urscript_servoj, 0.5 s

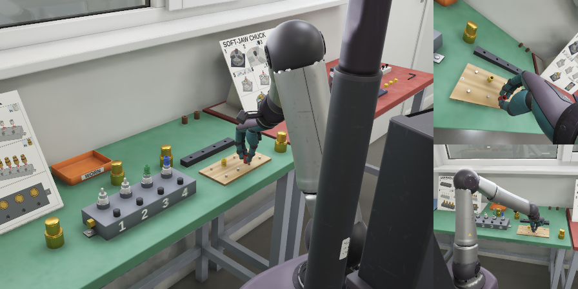R joints -15 22 -44 109 62 33 -72, 533 -124 45, 0 0 -100, 100 3 0, 7, tips 15 35 124, 24 58 126, 6 57 125, -10 41 61, -21 40 55. Torso joints 469. Base. Camera -397 541 644, 77 -47 -44, -51 -86 2
servoj([-0.2594, 0.3870, -0.7671, 1.9037, 1.0832, 0.5827, -1.2501])
rq_move(235)
set_thumb([0.015, 0.035, 0.124])
set_index([0.024, 0.058, 0.126])
set_middle([0.006, 0.057, 0.125])
set_ring([-0.010, 0.041, 0.061])
set_little([-0.021, 0.040, 0.055])
set_torso([0.469])
set_base([0.000, 0.000, 0.0000])

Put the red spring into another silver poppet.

servoj([-0.6678, 0.2026, -0.9497, 1.8962, 0.6102, 0.5612, -0.6789])
rq_move(255)
set_thumb([0.015, 0.038, 0.123])
set_index([0.023, 0.055, 0.125])
set_middle([0.006, 0.054, 0.124])
set_little([-0.020, 0.040, 0.055])
